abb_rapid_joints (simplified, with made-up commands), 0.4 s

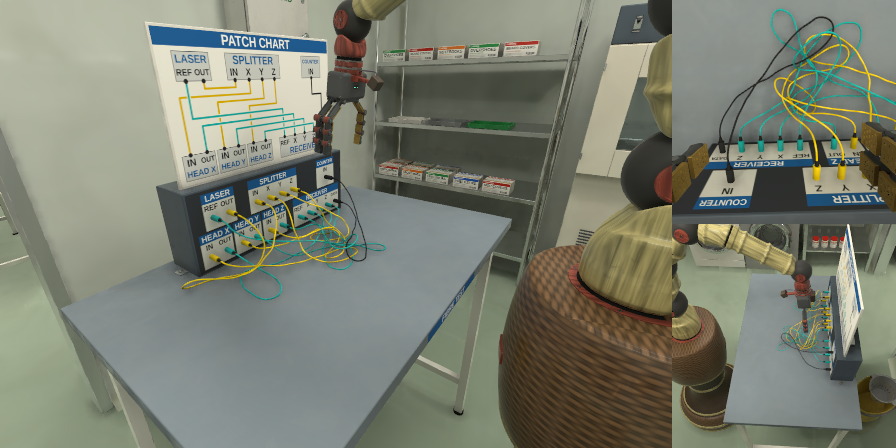R joints 18 9 23 84 0 56 -3, 620 -190 247, 13 -4 -99, 25 97 -1, 132. Torso joints 204. Base. Camera 294 604 418, 36 -84 -40, -92 -39 -2
MoveAbsJ [17.9,8.9,23.5,84.2,0.0,55.5,-3.4], v10, fine, tool0;
g_MoveTo 132.0;
Set_torso [203.6];
Set_base [0.0,0.0,0.0];

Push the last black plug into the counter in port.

MoveAbsJ [9.7,-2.3,23.2,92.6,-1.1,57.4,5.4], v300, fine, tool0;
Set_base [0.1,-0.1,0.0];
